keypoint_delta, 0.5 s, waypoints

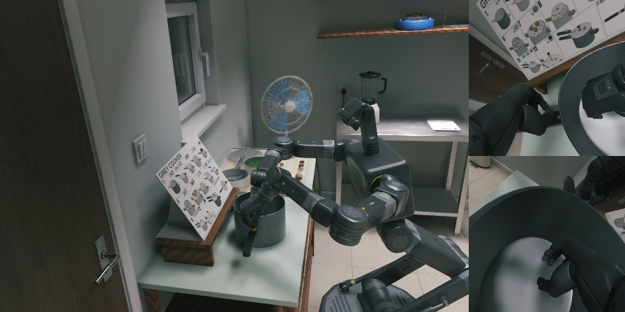R 35 889 1324, 7 99 11, -48 13 -87, 33, tips 15 23 124, 24 73 126, 6 70 125, -10 41 66, -21 39 60. L 8 777 1208, 0 100 0, 100 0 5, 0, tips 20 -42 120, 17 -51 122, 6 -45 63, -10 -43 56, -22 -42 51. Base. Camera 911, -3 38 92, 100 7 0

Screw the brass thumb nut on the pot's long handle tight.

R500522501508494515504502508t500500500i500502501m500501500r500500500l500500500 L499501493501500496501500504t495500504i498490503m500501512r500502510l501503509 B500500500
